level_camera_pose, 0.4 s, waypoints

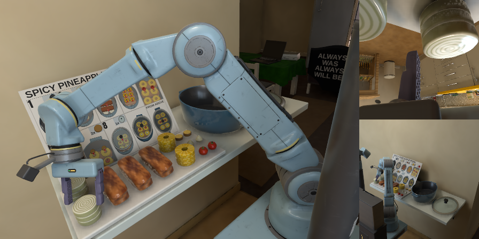R -291 364 372, -4 91 -42, 99 -1 -12, 66. Camera 432, -5 46 89, 99 11 0
R427591343496591458599499488066

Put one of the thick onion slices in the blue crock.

R428593343496591458599499488066
